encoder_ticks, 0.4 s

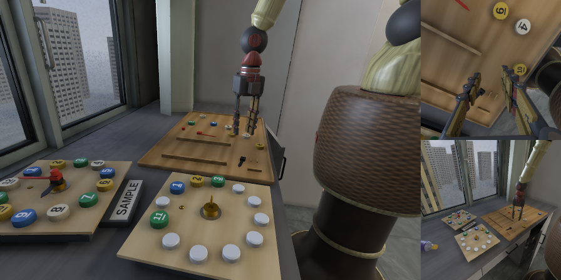R joints -19 13 43 104 1 20 -116, 450 144 90, 0 1 -100, -73 -69 0, 40. Torso joints 263. Base. Camera 300 835 334, 34 -86 -39, -92 -38 5
1837,2194,2537,3233,2062,2273,729,40,263,0,0,2048

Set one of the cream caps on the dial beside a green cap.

1971,2195,2550,3244,2046,2250,409,40,263,0,0,2048
